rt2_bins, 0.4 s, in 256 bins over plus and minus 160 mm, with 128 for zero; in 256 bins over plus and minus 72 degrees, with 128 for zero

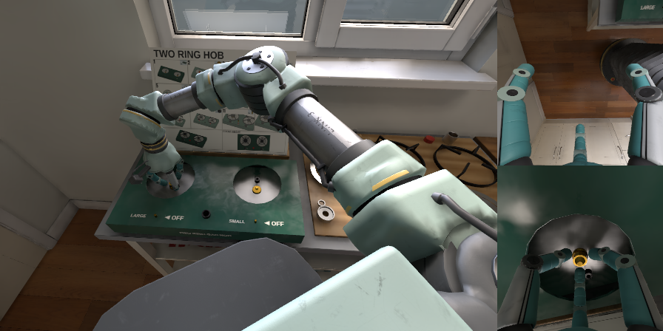R 548 8 43, 0 0 -100, 99 16 0, 31, tips 0 -23 146, 20 12 147, -21 11 147. L 419 371 285, 0 0 -100, 0 -100 0, 142, tips 0 82 147, 71 -41 147, -71 -41 147. Base. Head -25 49. Camera 97 -31 565, 59 -28 -75, -43 -90 0

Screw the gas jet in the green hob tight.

0 128 128 128 128 128 125 221 128 132 128 124 126 128 132 127 128 128 128 128 128 128 128 0 128 128 128 128 128 128 128 128 128 128 128 128 128 128
